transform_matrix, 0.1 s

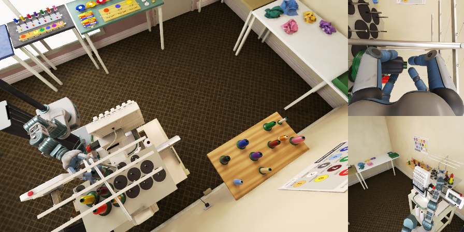R 335 -710 485, 55 -83 -4, -56 -40 73, 43, tips 0 -41 157, 20 0 151, 0 21 151, -42 0 157. Base. Camera 642 -947 1338, 19 33 -93, 87 -49 1
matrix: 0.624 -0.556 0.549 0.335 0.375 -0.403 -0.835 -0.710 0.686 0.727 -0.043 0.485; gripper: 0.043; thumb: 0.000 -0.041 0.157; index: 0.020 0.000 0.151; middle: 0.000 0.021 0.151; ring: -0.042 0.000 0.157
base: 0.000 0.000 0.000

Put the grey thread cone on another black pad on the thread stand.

matrix: 0.622 -0.561 0.546 0.337 0.374 -0.399 -0.837 -0.709 0.688 0.725 -0.038 0.476; gripper: 0.028; thumb: -0.001 -0.028 0.154; ring: -0.018 0.005 0.149
